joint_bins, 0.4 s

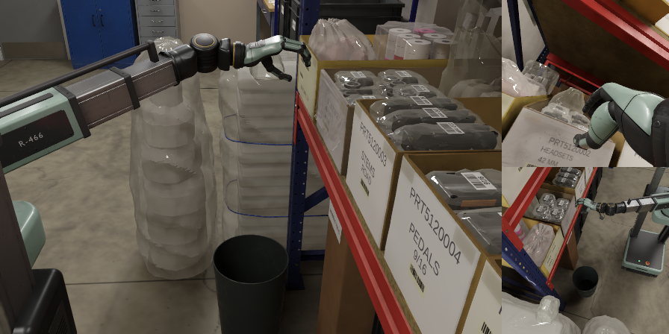R joints 54 101 103 89 -71 -39 77, 404 -698 1225, 8 -77 -64, -14 -64 75, 47, tips 15 17 124, 21 78 125, 4 80 125, -12 80 122. Torso joints 646. Camera -704 -510 1550, 88 -6 -48, -7 -100 1

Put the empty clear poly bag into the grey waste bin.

138 125 134 134 131 139 106 133 128 128 128 128 128 128 128 128 128 128 128 128 128
